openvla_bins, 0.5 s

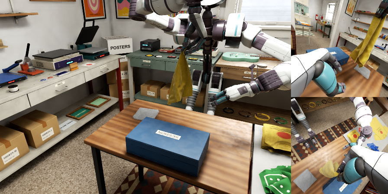R 202 -242 988, -52 75 41, 85 51 14, 0, tips 16 49 154, 26 62 154, 6 65 155. L 376 13 1037, -44 36 82, 81 -24 54, 40, tips 22 -28 153, 30 -88 155, 6 -88 154. Base. Camera 1456, -2 -91 -42

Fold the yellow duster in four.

124 128 128 129 153 140 0 128 128 128 128 128 128 128 128 128 114 128 128 163 72 138 86 128 128 128 128 128 128 128 128 128 128 128 128
